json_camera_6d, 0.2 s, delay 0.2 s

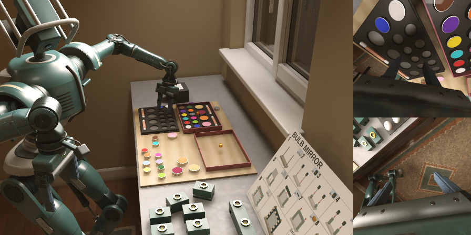R -276 175 870, 3 88 48, -21 47 -86, 110. L -64 -44 1787, -19 96 22, 78 28 -56, 57. Base. Camera 878, -3 -88 -48
{"right": {"position": [-0.276, 0.175, 0.870], "rotation": [0.976, 0.075, -0.204, -0.214, 0.471, -0.856], "gripper": 0.110}, "left": {"position": [-0.064, -0.044, 1.787], "rotation": [0.595, -0.070, 0.800, 0.781, 0.283, -0.556], "gripper": 0.057}, "base": [0.000, 0.000, 0.000]}

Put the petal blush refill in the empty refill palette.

{"right": {"position": [-0.275, 0.175, 0.870], "rotation": [0.976, 0.074, -0.204, -0.214, 0.471, -0.856], "gripper": 0.110}, "left": {"position": [-0.042, -0.003, 1.713], "rotation": [0.611, -0.222, 0.760, 0.786, 0.281, -0.550], "gripper": 0.057}, "base": [0.000, 0.000, 0.000]}
